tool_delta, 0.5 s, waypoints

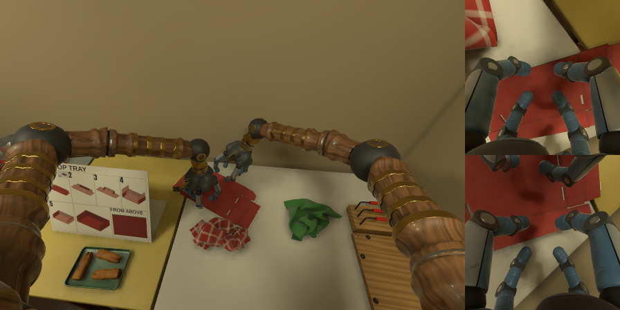R -29 792 652, -46 88 -4, -8 0 100, 62, tips 0 -41 179, 41 0 179, 0 40 179, -40 0 179. L -132 825 536, -4 100 -4, -100 -4 7, 56, tips 0 38 179, 38 0 179, 0 -38 179, -37 0 179. Base. Camera 864, 0 72 69, 100 0 0

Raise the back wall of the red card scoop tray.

R496515539499500500501t500500500i500500500m500502500r500500500 L499501526500500500499t500500500i500500500m500500500r500500500 B500500501
